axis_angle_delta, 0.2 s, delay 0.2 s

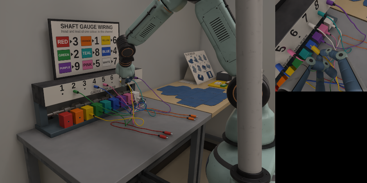R 555 -38 1042, 45 -45 -77, -89 -14 -44, 14, tips 0 28 100, 9 0 142, -9 0 142. Base. Camera -174 737 1295, 62 -74 -27, -77 -64 1

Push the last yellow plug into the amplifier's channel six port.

position: 5.1 -0.6 -1.3; rotation: -0.13 -0.07 0.99 4.9; gripper: 0.0; thumb: 0.0 0.0 0.0; index: -1.3 -0.1 -0.7; middle: 1.4 -0.1 -0.7
